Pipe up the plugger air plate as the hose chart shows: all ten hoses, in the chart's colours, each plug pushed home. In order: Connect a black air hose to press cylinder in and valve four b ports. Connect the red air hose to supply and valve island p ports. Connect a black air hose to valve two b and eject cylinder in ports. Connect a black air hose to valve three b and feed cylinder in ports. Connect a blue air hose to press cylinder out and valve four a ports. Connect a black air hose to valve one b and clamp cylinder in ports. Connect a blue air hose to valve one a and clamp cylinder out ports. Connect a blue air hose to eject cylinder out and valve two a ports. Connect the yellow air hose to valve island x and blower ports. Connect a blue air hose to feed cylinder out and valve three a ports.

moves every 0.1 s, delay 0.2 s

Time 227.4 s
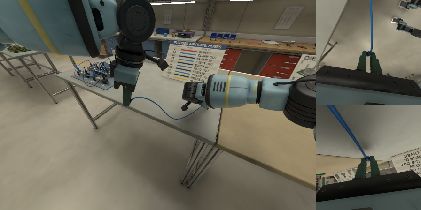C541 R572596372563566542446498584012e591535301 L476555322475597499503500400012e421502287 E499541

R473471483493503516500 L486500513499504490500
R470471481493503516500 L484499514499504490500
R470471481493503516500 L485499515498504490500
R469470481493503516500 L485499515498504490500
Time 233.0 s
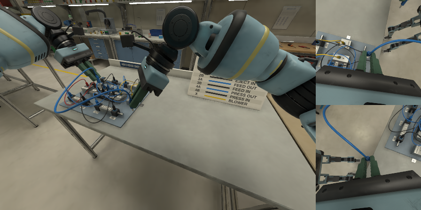C541 R483551316444582486476500597012e586529300 L438552355554582482469500405012e405526287 E499541

B542539490
R500500500 B542539490
B541538490
B541537490
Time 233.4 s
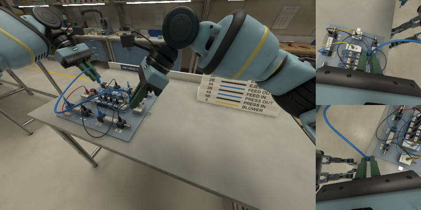C541 R483551316444582486476500597012e585529300 L438552355554582482469500405012e405526287 E499541

B540536490
B538536491
B537535491
B536533491
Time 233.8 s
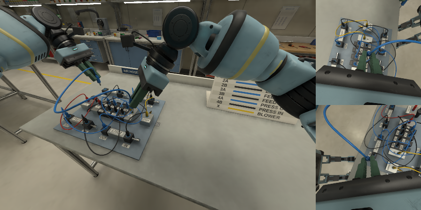C541 R483551316444582486476500597012e585529300 L438552355554582482469500405012e405526287 E499541

B535532492
B533530492
B531528492
B529527493
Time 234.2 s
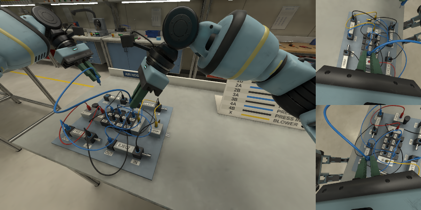C541 R483551316444582486476500597012e585529300 L438552355554582482469500405012e404526288 E499541

B527526494
B525524494
B523521494
B521519495
